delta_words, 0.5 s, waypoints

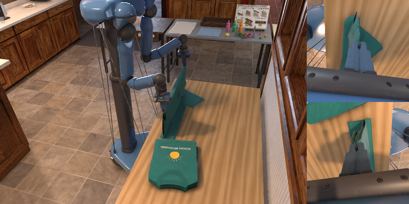R 27 988 1288, 10 99 -3, -95 10 29, 4. L 220 988 1896, 9 99 -3, 95 -10 -30, 4. Base. Camera 2034, -3 58 81, 100 4 0

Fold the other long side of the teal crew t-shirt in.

R right 13 down 21 near 4 tipaway 0 close 4 L right 13 down 21 near 4 open 1 B500500500
